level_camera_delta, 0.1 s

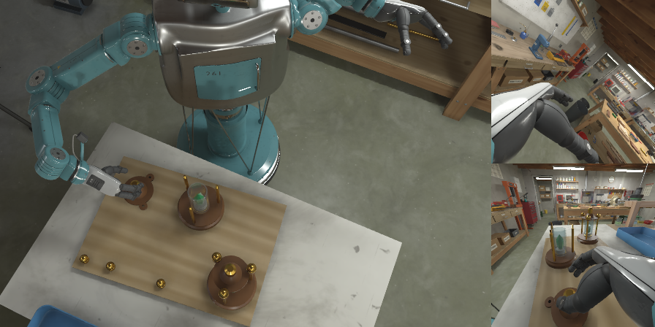R -315 1333 560, 49 76 43, 66 0 -75, 52, tips 15 13 124, 24 81 126, 7 81 125. L 410 937 720, 37 15 -92, -89 -23 -40, 96, tips 15 12 123, 21 -106 124, 4 -106 125. Camera 1437, 0 91 42, 100 0 0

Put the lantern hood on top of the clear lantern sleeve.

R500517500500500500490t500505500i500495500m500495500 L500500500
